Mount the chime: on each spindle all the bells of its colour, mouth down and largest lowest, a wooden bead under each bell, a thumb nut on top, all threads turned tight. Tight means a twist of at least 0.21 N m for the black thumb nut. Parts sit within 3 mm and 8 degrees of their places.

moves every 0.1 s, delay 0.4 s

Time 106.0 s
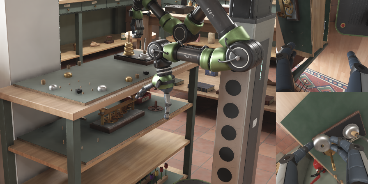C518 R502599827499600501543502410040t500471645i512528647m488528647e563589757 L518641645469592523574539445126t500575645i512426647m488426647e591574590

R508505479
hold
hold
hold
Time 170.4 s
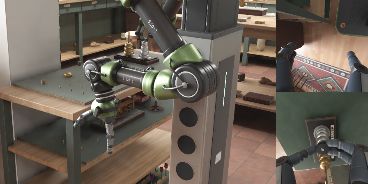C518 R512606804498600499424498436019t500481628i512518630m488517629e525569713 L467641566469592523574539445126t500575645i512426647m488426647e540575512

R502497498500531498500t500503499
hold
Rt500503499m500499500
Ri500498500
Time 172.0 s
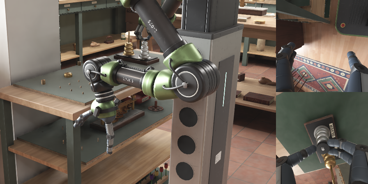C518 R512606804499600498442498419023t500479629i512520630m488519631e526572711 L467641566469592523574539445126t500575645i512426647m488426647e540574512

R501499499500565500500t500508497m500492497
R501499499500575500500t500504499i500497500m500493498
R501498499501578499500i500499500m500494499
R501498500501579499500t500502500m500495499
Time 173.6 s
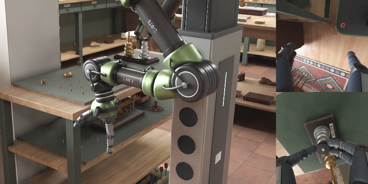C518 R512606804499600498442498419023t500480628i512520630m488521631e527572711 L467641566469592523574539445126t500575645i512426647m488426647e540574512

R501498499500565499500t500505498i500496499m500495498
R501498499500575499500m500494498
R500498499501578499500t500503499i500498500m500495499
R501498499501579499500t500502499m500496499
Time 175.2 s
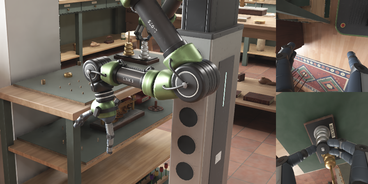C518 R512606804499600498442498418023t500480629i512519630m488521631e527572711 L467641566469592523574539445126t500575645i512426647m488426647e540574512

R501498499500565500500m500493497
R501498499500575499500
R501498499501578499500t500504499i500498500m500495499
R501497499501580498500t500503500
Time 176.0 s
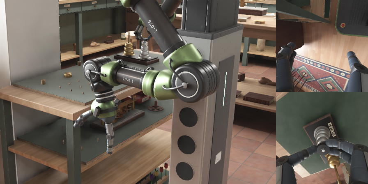C518 R512606804498600500407498464019t500482628i512517630m488520631e523564717 L467641566469592523574539445126t500575645i512426647m488426647e540575512

R501498501500436499500
R501498499500426499500
R501498498501422499500m500499500
R502498498501421499500i500498499
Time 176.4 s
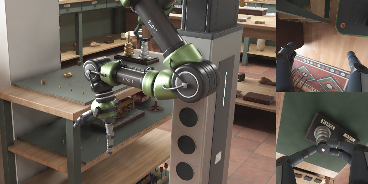C518 R512606804499600500401499490022t500481629i512518630m488520631e522558720 L467641566469592523574539445126t500575645i512426647m488426647e540575512

R501498499501421500500
R501498499502435500500i500498499
R501498500502458500500t500501500
Ri500500499
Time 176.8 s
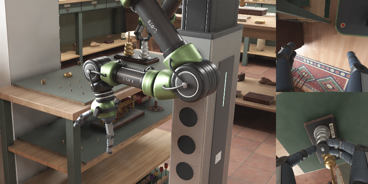C518 R512606804499600498442498418023t500480628i512519630m488521631e527572711 L467641566469592523574539445126t500575645i512426647m488426647e540575512

hold
Rt500501499m500500499
hold
R500499498500504500500t500499501i500501501m500499499
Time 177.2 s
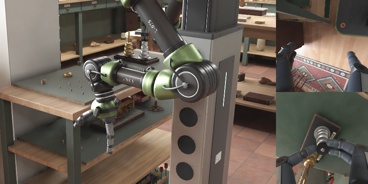C518 R512606804500600500496500400022t500480628i512518630m488521631e531577707 L467641566469592523574539445126t500575645i512426647m488426647e540575512

R500499498500525500500t500502500i500499500m500496499
R499498498500549500500t500505498i500496499m500494498
R499498499500567500500t500507497m500493498
R499498500500575499500t500503499i500499500m500497499
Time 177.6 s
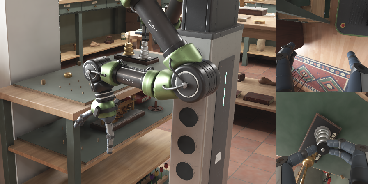C518 R512606804500600500496500400022t500480628i512519629m488521631e531577707 L467641566469592523574539445126t500575645i512426647m488426647e540575512

R500498500501578499500t500503499i500499500
R500497500501579498500
R500498500501579498500t500504499i500497500m500496499
R501497499500571498500t500503499i500498499m500497499
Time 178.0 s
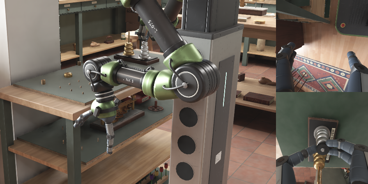C518 R512606804499600498439498421019t500482628i512517629m488519630e526572711 L467641566469592523574539445126t500575645i512426647m488426647e540575512

R501497499500530498500t500501500i500499500m500499500
R501498500500483499500t500499500i500501500m500502500
R500498500500446500500
R500498499500429500500
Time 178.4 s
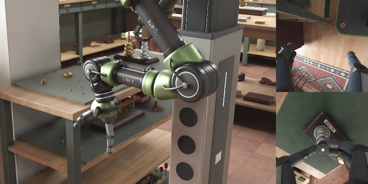C518 R512606804499600500400499495019t500481628i512518630m488518630e522557721 L467641566469592523574539445126t500575645i512426647m488426647e540575512

R500498498500423499500
R501498498501421499500i500499499
R501498499501421499500t500501499
R501498499502429500500t500500501i500500501
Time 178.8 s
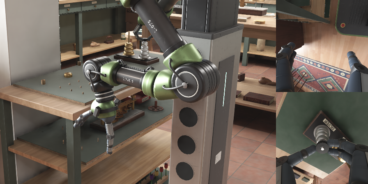C518 R512606804499600500408499461023t500480629i512520630m488520630e523564717 L467641566469592523574539445126t500575645i512426647m488426647e540575512

R501498499502470500500t500503499i500498500m500498499
R501498499501518500500t500506497i500495498m500495498
R501499499500555499500t500507496m500494498
R501498499500572499500t500506497m500495498
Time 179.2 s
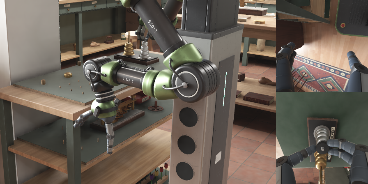C518 R512606804500600498470498405023t500480629i512520630m488520630e529575709 L467641566469592523574539445126t500575645i512426647m488426647e540575512

R501498499501577499500i500496499m500495499
R501498499501579498500t500506498
R501497499501580498500m500496499
R501497499500572498500t500504499i500497499m500497499
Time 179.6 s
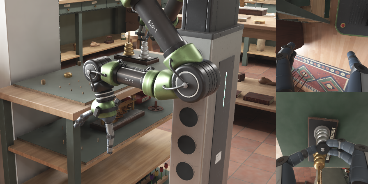C518 R512606804499600498439498421020t500481628i512518630m488518630e526572711 L467641566469592523574539445126t500575645i512426647m488426647e540575512

R501497499500531498500t500501499i500499499m500499499
R501498499500483498500t500499500i500501500m500501500
R500498500500447499500
R500498499500429499500t500500499m500501500
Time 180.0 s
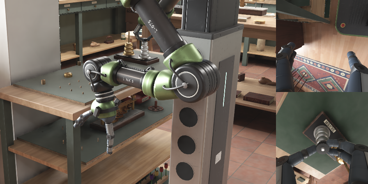C518 R512606804498600500400498495020t500481628i512518630m488518630e522557721 L467641566469592523574539445126t500575645i512426647m488426647e540575512

R501498498500423499500
R501498498501422499500
R501498498501422500500
R501498499502430500500t500499501m500501501
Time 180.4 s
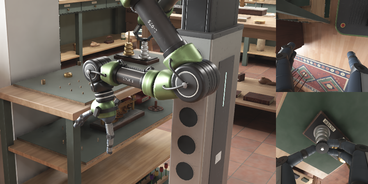C518 R511606804499600499408499461023t500479629i512520630m488518630e523564717 L467641566469592523574539445126t500575645i512426647m488426647e540575512

R501498499502470500500t500502500i500498500m500498500
R502498499501518499500t500506498i500495498m500495498
R501499499500554499500t500508496i500493497m500494497
R501498499500571499500i500495498
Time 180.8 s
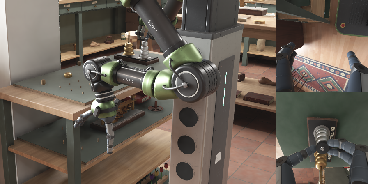C518 R511606804500600498470498405023t500479628i512520630m488519630e529575709 L467641566469592523574539445126t500575645i512426647m488426647e540575512

R501498499501577499500t500506497m500494498
R501498499501579499500t500505499m500495499
R501497499501580498500t500504499i500496499m500496499
R501497499500571498500t500503499i500497499m500497499
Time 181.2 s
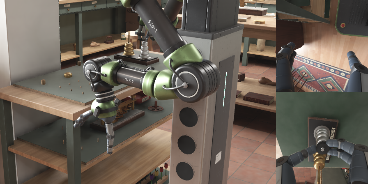C518 R512607804499600498439498421019t500482627i512518629m488517629e526572711 L467641566469592523574539445126t500575645i512426647m488426647e540575512

R501498499500530498500t500501499i500499500m500499500
R501498499500483499500t500500499i500501500m500501500
R501498499500446500500
R501498499500429500500t500500499
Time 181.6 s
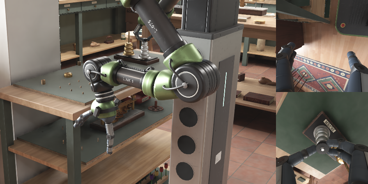C518 R512606804499600500400499495019t500481628i512518630m488517630e522556721 L467641566469592523574539445126t500575645i512426647m488426647e540575512

R501498498500423499500
R501498498501421499500
R501498498502421499500t500501500i500499499
R501498499502429499500t500498501i500499500
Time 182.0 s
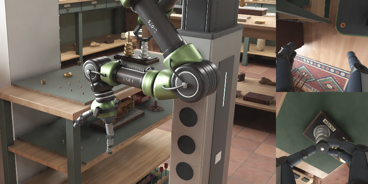C518 R512606804498600499408498461022t500480628i512520630m488518630e523564717 L467641566469592523574539445126t500575645i512426647m488426647e540575512

R501498499502471499500t500502500i500498499m500498499
R501499499501518500500t500506498i500495499m500495499
R502499499500555500500t500508497i500494498m500494498
R501499499500571500500t500504499i500497499m500496499
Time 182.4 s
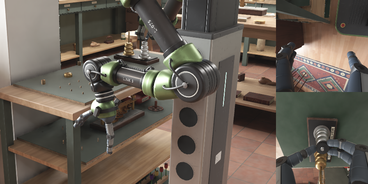C518 R512606804500600499470499405022t500479628i512519630m488518630e529575708 L467641566469592523574539445126t500575645i512426647m488426647e540575512

R501498499501577499500i500497499m500496499
R501498499501578498500
R501498499501579498500
R502498499500575498500
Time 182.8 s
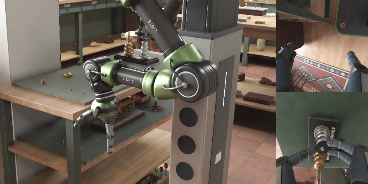C518 R512606804499600499439498421019t500481628i512518630m488517630e526572711 L467641566469592523574539445126t500575645i512426647m488426647e540575512

R502498498500555498500t500503499m500497499
Ri500498500m500498499
Rt500502499
Rm500498499
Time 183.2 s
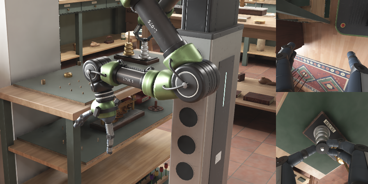C518 R512606804499600500400499496020t500480628i512518630m488516630e521556722 L467641566469592523574539445126t500575645i512426647m488426647e540575512

Ri500498499
hold
R501499499500487501500t500501500i500499500m500499500
R502499499500464501500t500499500i500499500m500499500
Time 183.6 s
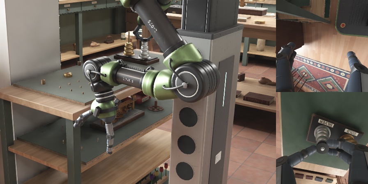C518 R512606804500600500403500523020t500480628i512518630m488517630e521548726 L467641566469592523574539445126t500575645i512426647m488426647e540574512

R502499499500442501500i500501500m500501500
R502499498501428500500t500499500
R502499498501423499500
R502498498501421499500
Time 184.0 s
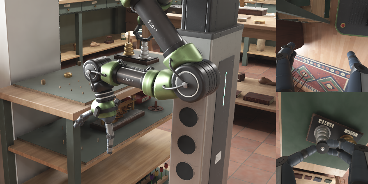C518 R512606804499600500400499510021t500480629i512519631m488517630e521552724 L467641566469592523574539445126t500575645i512426647m488426647e540574512

R502498498501421499500t500501500
R501498499502421500500
Ri500499499
R501498500502494500500t500504498i500496498m500496498
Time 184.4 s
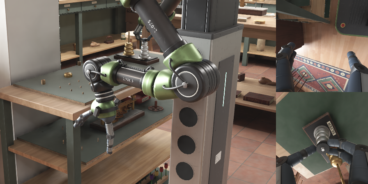C518 R512607804499600498425498434023t500479629i512520631m488519631e525569713 L467641566469592523574539445126t500575645i512426647m488426647e540574512

R501498500501538500500t500507496i500494497m500493497
R500498499501564500500t500508496i500494498m500492497
R500498500501575500500t500504499i500498500m500494498
R501497500501578499500
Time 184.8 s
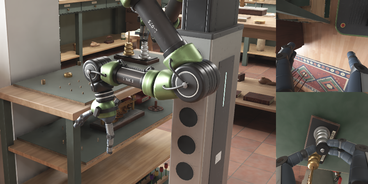C518 R512607804500600499477499403022t500480629i512519630m488519631e530576708 L467641566469592523574539445126t500575645i512426647m488426647e540575512

R501497500501579499500
R501498500501579498500t500502499m500495498
R502497500500553498500t500501500i500499500m500497499
R502497500500506498500t500500499m500501500
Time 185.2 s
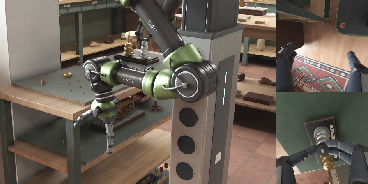C518 R512607804498600499417498445019t500481628i512516629m488519631e524568714 L467641566469592523574539445126t500575645i512426647m488426647e540575512

R502498501500462500500t500499500i500501500m500502500
R501499500500435500500
R501498499500424500500
R501499498500421499500
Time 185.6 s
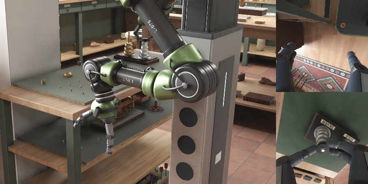C518 R512606804500600500400500504020t500481629i512518630m488519631e521555722 L467641566469592523574539445126t500575645i512426647m488426647e540575512

R501498499501421499500i500498499
R501498499501421500500
R501498500502448500500i500499500m500498499
R501498499502495500500t500504498i500498499m500496498
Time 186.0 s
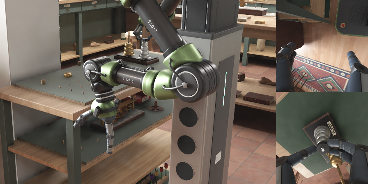C518 R512607804499600499426498433023t500480628i512519630m488521631e525570713 L467641566469592523574539445126t500575645i512426647m488426647e540574512

R501498499501539500500t500508496i500495498m500493497
R501498499500565500500t500507497i500496499m500494498
R501498499501575499500
R501498499501578498500i500497499
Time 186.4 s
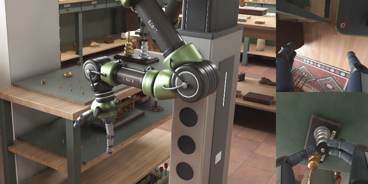C518 R512607804500600499478499403022t500480628i512518630m488520630e530576708 L467641566469592523574539445126t500575645i512426647m488426647e540575512

R501498499501579498500t500504498
R501498500500580498500t500503499i500498499m500496498
R501497500500554498500t500501499m500498499
R502497500500506498500t500501500i500500501m500500501
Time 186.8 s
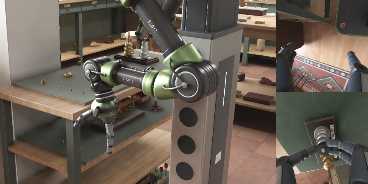C518 R512607804498600499417498444019t500482628i512517629m488519630e524568714 L467641566469592523574539445126t500575645i512426647m488426647e540575512

R502498500500462499500t500499500i500501500m500501500
R501498500500436500500m500501500
R501498499500425499500
R501498498501422499500
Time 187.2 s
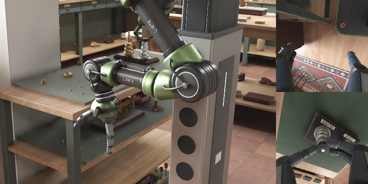C518 R512607804499600500400499503020t500481628i512518629m488519630e521555722 L467641566469592523574539445126t500575645i512426647m488426647e540575512

R501498498501421499500t500501499
R501498499501421500500i500498499
R501498500502448500500t500500501i500500501m500499500
R501498500502495500500t500503499i500498500m500496499
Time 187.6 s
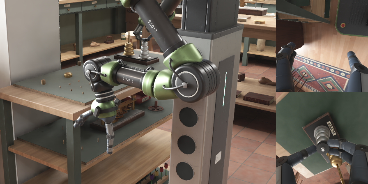C518 R512607804499600499426498433023t500480628i512519630m488520630e525570713 L467641566469592523574539445126t500575645i512426647m488426647e540575512

R501499499501539499500t500507497i500496498m500494497
R501499498500565499500t500505498i500497499m500495498
R501498499500575499500t500503499i500499500m500497499
R501498499501578499500m500496499
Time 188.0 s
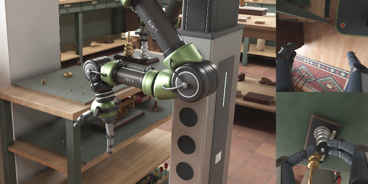C518 R512606804499600499478499403022t500480628i512518630m488520630e530576708 L467641566469592523574539445126t500575645i512426647m488426647e540575512

R501498499501579498500t500503499i500498500
R501498499500580498500t500504498i500498499
R502498499500554498500t500502499i500499499m500498499
R502498500500507498500t500499500i500499500m500501500
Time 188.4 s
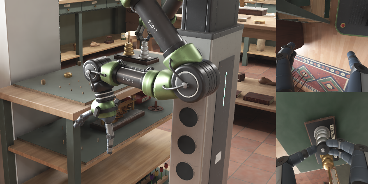C518 R512607804498600499417498444020t500482628i512517630m488520630e524568714 L467641566469592523574539445126t500575645i512426647m488426647e540575512

R502498500500462499500i500501500
R501498500500436500500m500501500
R501498499500425499500
R502498498501422499500m500499500
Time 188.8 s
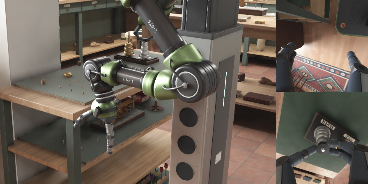C518 R512607804499600500400499503021t500481628i512518629m488520630e522555722 L467641566469592523574539445126t500575645i512426647m488426647e540575512

R501498498501421499500m500499500
R501498499502421500500i500498500
R501498500502435500500i500499500
R501498500502459500500
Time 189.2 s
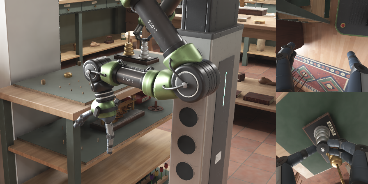C518 R512607804499600499426498433023t500480628i512520630m488520630e525569713 L467641566469592523574539445126t500575645i512426647m488426647e540575512

R501498499502480500500
R501498499501493500500t500501500
hold
Rt500502499
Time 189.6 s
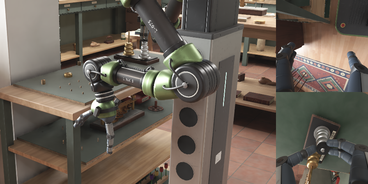C518 R512607804500600499491499400022t500480628i512519630m488520630e531577707 L467641566469592523574539445126t500575645i512426647m488426647e540575512

R501499498500504500500t500499501
R500499498500525500500t500502500i500498500m500497499
R499499499500548500500t500505498i500495499m500494498
R499499499500567500500t500508496i500494498m500493497
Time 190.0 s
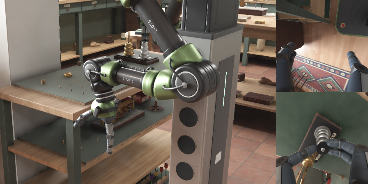C518 R512606804500600500497500400022t500480628i512519630m488520630e531577707 L467641566469592523574539445126t500575645i512426647m488426647e540575512

R499499500500575499500i500496498
R499498500500578499500t500506498i500496499m500495499
R499498500501579498500t500504499i500497499m500496499
R500498500501579498500t500503499
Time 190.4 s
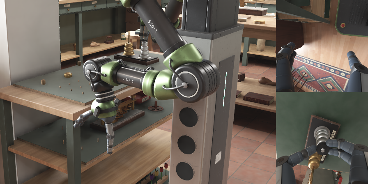C518 R512607804499600499457499410019t500481628i512517630m488519630e528574709 L467641566469592523574539445126t500575645i512426647m488426647e540575512

R500498500500571498500t500502499i500498499m500498499
R501498500500530498500t500501500i500499500m500499500
R501498500500483499500t500500499i500501500m500501500
R500499500500446500500t500499500i500501500m500502500
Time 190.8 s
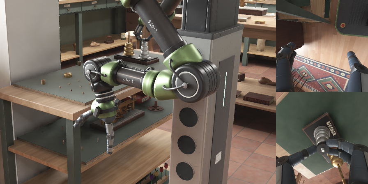C518 R512607804498600500403498475019t500481628i512517630m488518630e522561718 L467641566469592523574539445126t500575645i512426647m488426647e540575512

R500498500500429500500
R500498499500422499500
R501498498501421499500t500501499
R501498498501421499500
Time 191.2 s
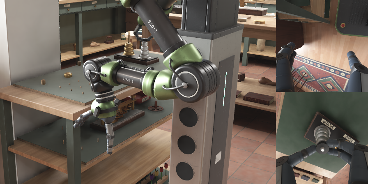C518 R512607804499600500402499482022t500480628i512519630m488519630e522560719 L467641566469592523574538445126t500575645i512426647m488426647e540575512

R501498499502430500500t500499501
R501498500502471500500t500502499i500498499m500498499
R501498499501518500500t500506497i500495498m500495498
R501498499501554500500t500507497i500494498m500494498
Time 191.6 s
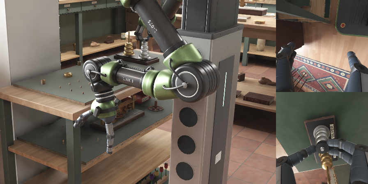C518 R511607804499600498451498413023t500479628i512519630m488520630e527573710 L467641566469592523574539445126t500575645i512426647m488426647e540575512

R501498499500571499500t500504499i500496499m500496499
R500498499501577499500t500505499
R500498499501579498500t500505498i500496498
R501498499500580498500t500506497i500495498m500496498
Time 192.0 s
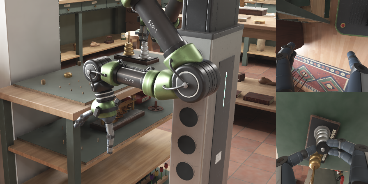C518 R512607804499600499457498410020t500481628i512518630m488518630e528574709 L467641566469592523574539445126t500575645i512426647m488426647e540575512

R501498499500572498500t500504498i500496499m500497499
R501498499500531498500t500501500i500499500m500499500
R501498499500483498500t500499500i500501500m500501500
R500498500500446499500t500499500m500502500
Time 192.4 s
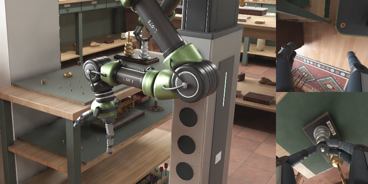C518 R512607804498600500403498474020t500481628i512518630m488518630e522561718 L467641566469592523574539445126t500575645i512426647m488426647e540575512

R500498499500429500500
R501498498500424499500
R501498498501422499500
R502498498501422499500
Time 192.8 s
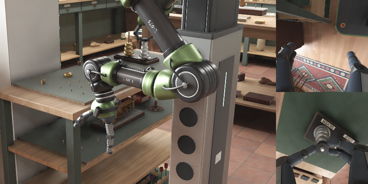C518 R512607804499600500402499481022t500479629i512519630m488518630e522560719 L467641566469592523574538445126t500575645i512426647m488426647e540575512

R502498499502429500500t500500501m500501501
R502498499502470500500t500503499i500497499m500498500
R501499499501518500500t500506497i500495498m500495499
R501499499501555500500t500507497i500494498m500495498
